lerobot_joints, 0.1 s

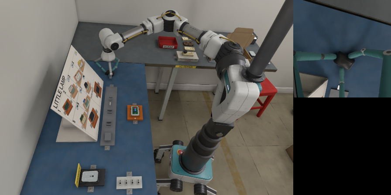R joints 97 42 -107 82 94 -75 -138, 687 -297 -17, 0 0 -100, -100 6 0, 40, tips 0 -25 166, 24 13 167, -24 13 167. Torso joints 292. Base. Camera 393 627 864, 1 -67 -74, -98 -15 12
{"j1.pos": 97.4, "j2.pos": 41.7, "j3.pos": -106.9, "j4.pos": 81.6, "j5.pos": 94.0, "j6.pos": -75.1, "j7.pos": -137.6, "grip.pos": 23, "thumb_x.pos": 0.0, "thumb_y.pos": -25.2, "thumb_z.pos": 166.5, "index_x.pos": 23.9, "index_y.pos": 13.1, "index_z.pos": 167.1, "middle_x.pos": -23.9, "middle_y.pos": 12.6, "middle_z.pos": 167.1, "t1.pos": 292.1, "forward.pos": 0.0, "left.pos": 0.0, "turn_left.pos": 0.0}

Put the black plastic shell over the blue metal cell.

{"j1.pos": 98.7, "j2.pos": 42.1, "j3.pos": -106.4, "j4.pos": 82.3, "j5.pos": 94.5, "j6.pos": -76.5, "j7.pos": -137.5, "grip.pos": 15, "thumb_x.pos": 0.0, "thumb_y.pos": -23.6, "thumb_z.pos": 165.8, "index_x.pos": 19.3, "index_y.pos": 11.7, "index_z.pos": 165.5, "middle_x.pos": -19.7, "middle_y.pos": 10.9, "middle_z.pos": 165.5, "t1.pos": 292.1, "forward.pos": 0.0, "left.pos": 0.1, "turn_left.pos": 0.0}
